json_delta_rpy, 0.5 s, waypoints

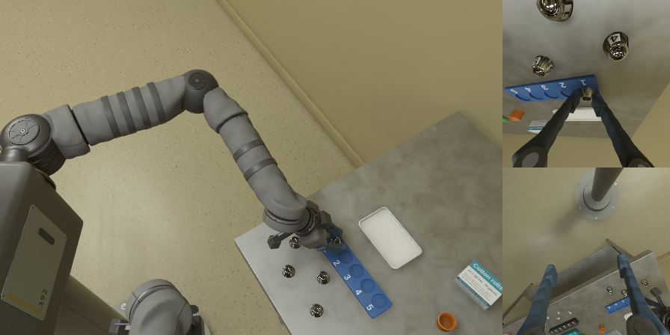R 400 -115 215, 0 0 -100, -21 98 0, 124. L 688 188 30, 49 11 -87, -21 98 0, 24. Camera 610 -281 1168, -11 51 -86, 99 7 -9

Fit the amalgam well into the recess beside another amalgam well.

{"right": {"position": {"x": -0.1, "y": 0.0, "z": 0.0}}, "left": {"position": {"x": 18.6, "y": -26.4, "z": 22.2}, "rotation": {"roll": 0.0, "pitch": -0.1, "yaw": -0.1}, "grip": 0.10}}
